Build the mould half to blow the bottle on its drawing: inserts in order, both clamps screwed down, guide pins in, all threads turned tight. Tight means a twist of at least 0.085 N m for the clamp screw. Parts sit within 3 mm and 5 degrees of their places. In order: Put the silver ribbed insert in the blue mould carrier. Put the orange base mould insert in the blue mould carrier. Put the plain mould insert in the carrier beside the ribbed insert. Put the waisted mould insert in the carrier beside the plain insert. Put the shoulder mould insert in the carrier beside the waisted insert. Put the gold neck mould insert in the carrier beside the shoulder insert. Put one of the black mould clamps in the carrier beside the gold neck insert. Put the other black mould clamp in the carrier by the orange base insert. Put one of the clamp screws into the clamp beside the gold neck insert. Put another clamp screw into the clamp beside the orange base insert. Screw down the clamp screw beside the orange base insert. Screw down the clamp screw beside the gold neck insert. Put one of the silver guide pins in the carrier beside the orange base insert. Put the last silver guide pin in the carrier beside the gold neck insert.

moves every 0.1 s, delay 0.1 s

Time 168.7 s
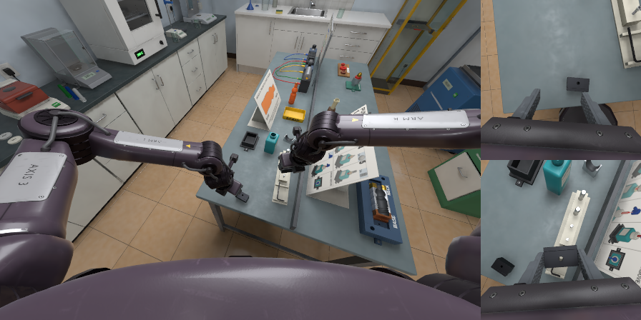C553 R555633342501593536599494513056e616537283 L497656330515594529586503449070e421557308 E500553

R536483472499500498500 L519511498
R528487477499500498500 L509505498500500498500
R518491484 L502502499
R509495491
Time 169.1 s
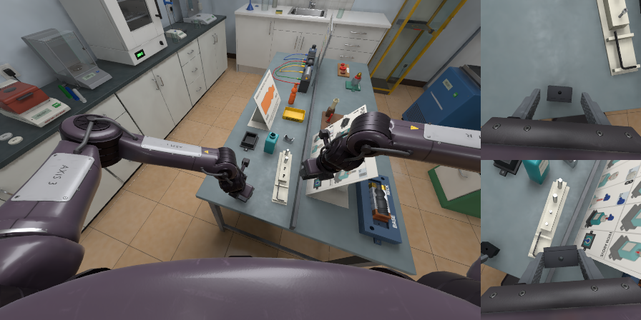C553 R569627331503594535599492513056e625539267 L504661330517594529586500449070e425561309 E500553

R503498496500500499500
hold
hold
hold
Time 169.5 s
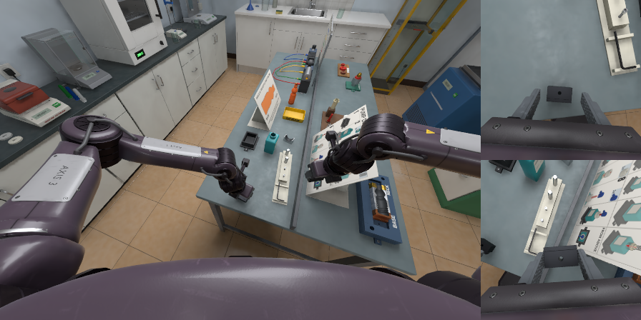C553 R571627330504594534599491513056e627540266 L505661330518594529586500449070e425561309 E500553

hold
hold
L498499499
R498497499
L498499499
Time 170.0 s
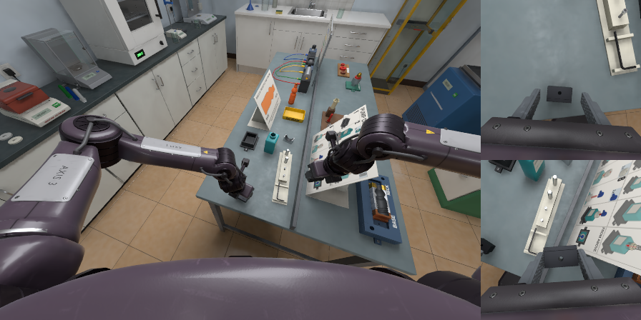C553 R571627330504594534599491513056e626539266 L504661330518594529586500449070e425561309 E500553

hold
hold
hold
L499505499
L499512498
